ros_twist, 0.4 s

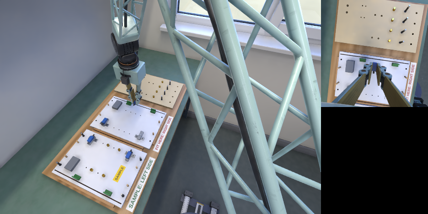R 531 584 110, 2 2 -100, 0 -100 -2, 15. Camera 51 239 750, 59 24 -78, 38 -93 0

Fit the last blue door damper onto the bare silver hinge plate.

twist: {linear: {x: -0.206, y: -0.132, z: -0.001}, angular: {x: 0.00, y: 0.00, z: 0.00}}
gripper: {position: 0.000}
